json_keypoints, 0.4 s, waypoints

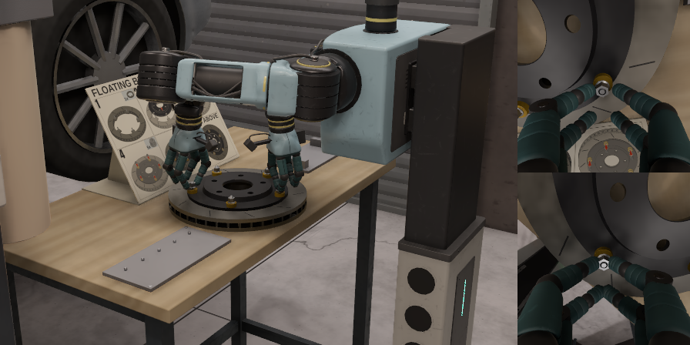R 283 -31 915, -6 -8 -99, 80 -60 0, 6, tips 19 -11 130, 19 12 131, -19 4 128, -19 -6 128. L 494 76 916, 10 -2 -99, 18 98 0, 17, tips 19 17 131, 19 -17 131, -19 -16 131, -19 16 131. Base. Camera -565 1375 1546, 52 -78 -35, -84 -55 0
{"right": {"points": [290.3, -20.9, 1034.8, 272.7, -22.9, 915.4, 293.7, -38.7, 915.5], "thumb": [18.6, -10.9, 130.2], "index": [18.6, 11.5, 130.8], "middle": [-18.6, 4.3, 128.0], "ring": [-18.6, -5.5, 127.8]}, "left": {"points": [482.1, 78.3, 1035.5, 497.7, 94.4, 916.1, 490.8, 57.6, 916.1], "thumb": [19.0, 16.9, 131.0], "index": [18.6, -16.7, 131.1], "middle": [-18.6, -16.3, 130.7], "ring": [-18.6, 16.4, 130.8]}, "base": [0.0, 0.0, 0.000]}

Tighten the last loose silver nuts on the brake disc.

{"right": {"points": [287.2, -16.4, 1035.4, 276.2, -5.5, 915.9, 275.1, -25.5, 915.9], "thumb": [18.7, 10.2, 119.2], "index": [18.6, -21.4, 109.8], "middle": [-18.6, -19.7, 112.0], "ring": [-18.6, 18.5, 111.8]}, "left": {"points": [480.1, 82.7, 1036.1, 475.3, 103.9, 916.7, 501.6, 79.2, 916.7], "thumb": [19.0, 16.2, 130.9], "index": [18.6, -16.9, 131.2], "middle": [-18.6, -16.8, 130.9], "ring": [-18.6, 17.0, 131.0]}, "base": [-0.4, -0.2, 0.000]}
